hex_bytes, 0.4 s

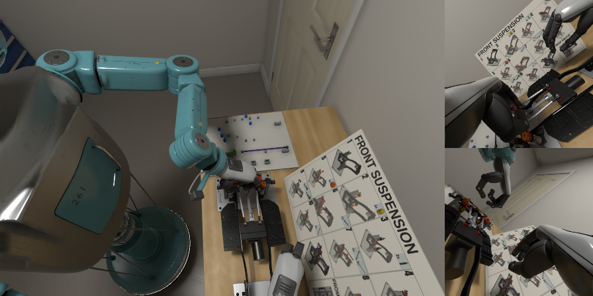R 127 587 79, 36 82 43, 32 -55 78, 12, tips 15 33 124, 21 60 125, 4 60 125. L 18 585 248, 0 100 -5, -99 0 -14, 3, tips 18 -34 106, 18 -60 108, 6 -43 74. Base. Camera 732, -5 83 55, 100 6 0

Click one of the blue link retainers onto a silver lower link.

800800800800800800E048008008008008008008008008008027FA7DE8157A2802F9C800800800800800800800800800800800800
